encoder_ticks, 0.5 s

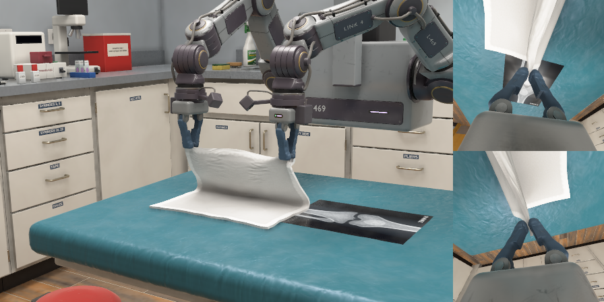R joints 144 -6 -3 90 -11 -51 -83, 458 -191 123, 4 0 -100, 100 6 4, 2. L joints 134 -5 44 81 45 -48 -88, 432 41 119, 4 0 -100, -100 -6 -4, 2. Torso joints 303. Base. Camera 1389 653 344, -77 -61 -19, -62 78 -2
3688,1975,2019,3075,1925,1468,1102,2,3576,1989,2544,2971,2559,1497,1048,2,303,0,0,2048

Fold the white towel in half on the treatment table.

3346,1995,2016,2637,1949,1378,1108,0,3312,1850,2315,2553,2448,1377,979,0,303,0,0,2048
